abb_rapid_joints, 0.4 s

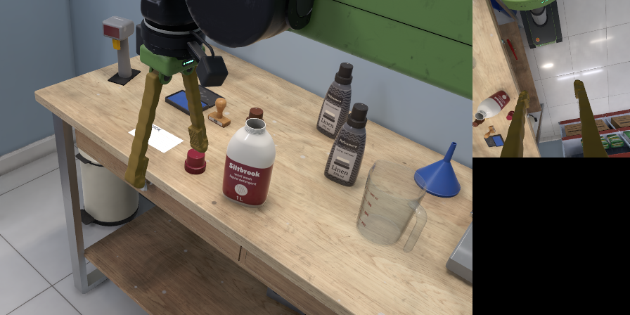R joints -2 -4 90 0 89 2, 577 21 366, 0 0 -100, 0 100 0, 96. Torso joints 183. Camera 209 386 762, 47 -65 -59, -76 -64 11
MoveAbsJ [-2.2,-4.2,89.9,0.0,89.1,2.2], vmax, fine, tool0;
g_MoveTo 96.0;
Set_torso [183.0];

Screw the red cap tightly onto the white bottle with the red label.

MoveAbsJ [-0.8,-2.8,90.8,0.0,89.2,-2.7], vmax, fine, tool0;
g_MoveTo 66.0;
